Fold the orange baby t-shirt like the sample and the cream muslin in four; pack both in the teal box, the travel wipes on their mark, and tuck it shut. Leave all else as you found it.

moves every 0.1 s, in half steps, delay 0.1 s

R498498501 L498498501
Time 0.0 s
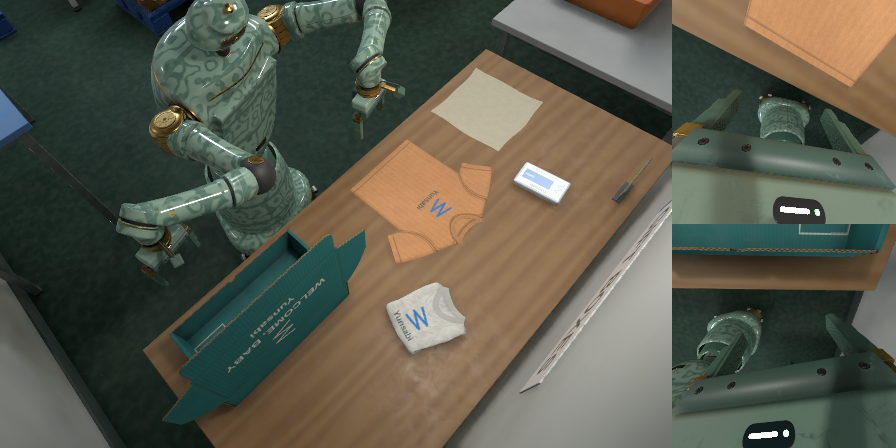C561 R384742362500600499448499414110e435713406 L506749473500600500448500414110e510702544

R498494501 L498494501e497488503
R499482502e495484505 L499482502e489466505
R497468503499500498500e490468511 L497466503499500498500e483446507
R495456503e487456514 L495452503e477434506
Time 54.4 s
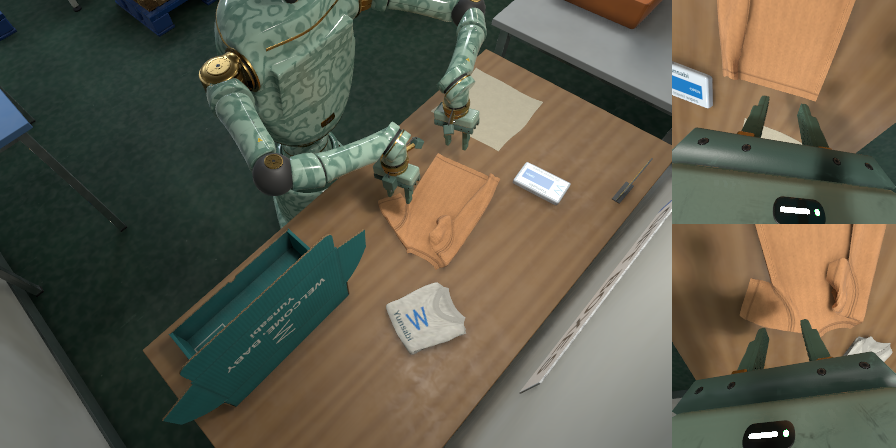C561 R523758414512599492583486446046e451689389 L568758455515598490418518554041e577704530

R489514520503500505500 L487514507504498507500
R486520524504500507497 L486520510504498509500
R484528527506500507500 L483528513507500511500
R484532525506502509500 L483532513507500511500
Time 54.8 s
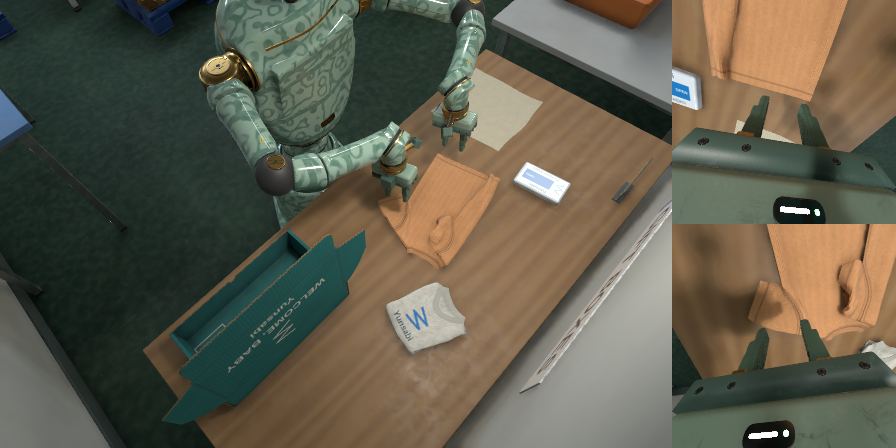C561 R521761417508600494584490446043e452691389 L566761456510599493417512554041e577705530

R485536521506502509500 L484534510507500511500
R487536514504500507500 L486536508506500509500
R488536509503500505500 L489534507503500505500
R491532506503500503500 L491532506503500503500
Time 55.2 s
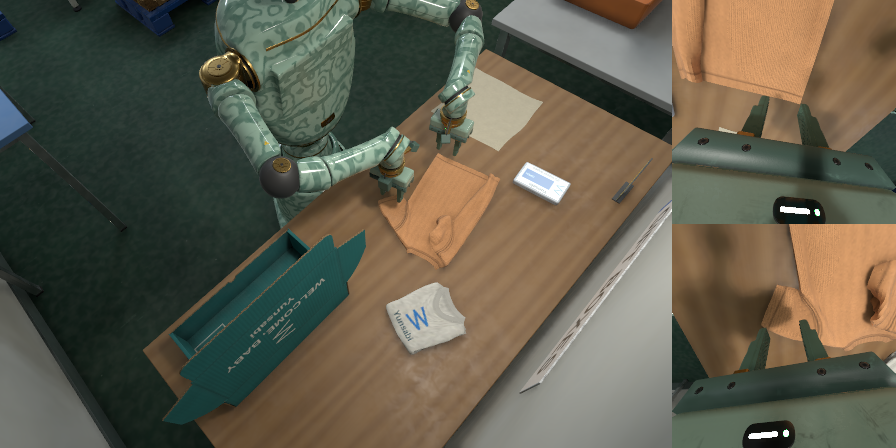C561 R518769422502600499584498445043e454695390 L563769459502600499416503554041e576709530

R495526503 L495526503
R496518501501500502500 L496520501501500502500
L498508501501500502500
R498502501 L499500502
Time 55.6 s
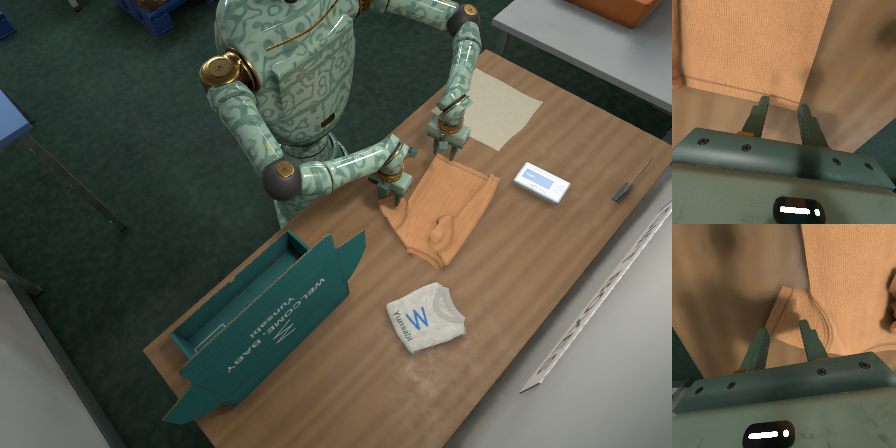C561 R517774422500600500584500445043e454699391 L561775459500600500416500554041e575712530

hold
hold
R502506499 L500506500
R502512499 L502514499
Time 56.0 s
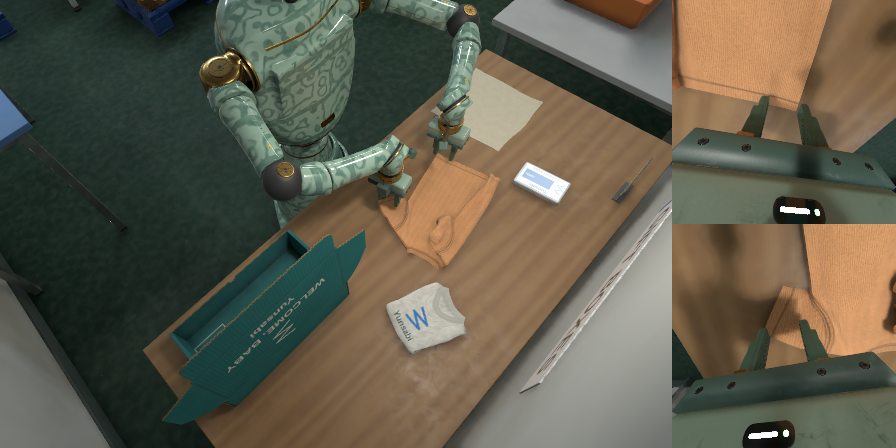C561 R517775422500600500584500445043e454699391 L561775460500600500416500554041e575712530

R502516499 L502518499
R502516499 L500516500
R502516499499498498500 L500516500
R500514500 L500514500
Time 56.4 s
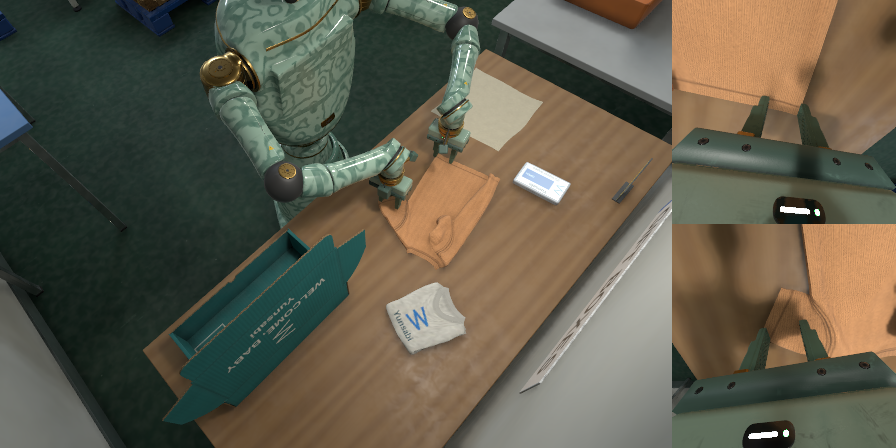C561 R517778422500600500584500445043e455701392 L561778460500600501416500554041e574714529

R500508500 L500508500
hold
R500500500
hold
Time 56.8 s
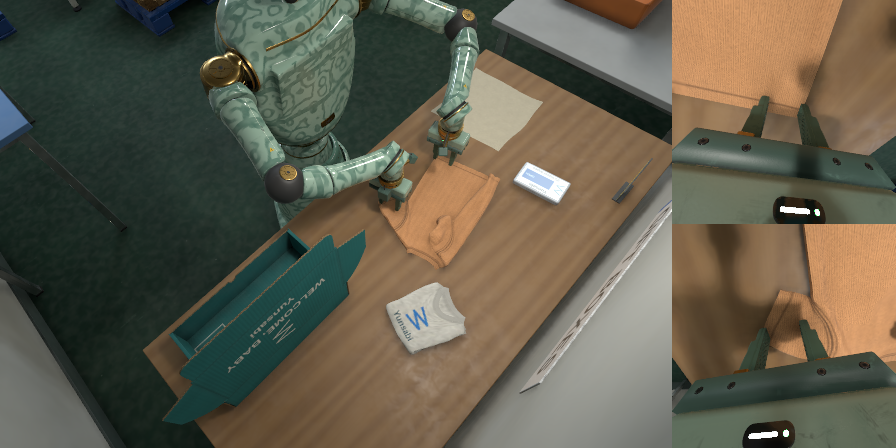C561 R518780422500600500584500446043e454703392 L562780459500600500416500554041e574715529

hold
L498500501
R498502501 L498502501
R498504501 L498504501
R500506500 L500504500
R501506502 L500504500500500500497
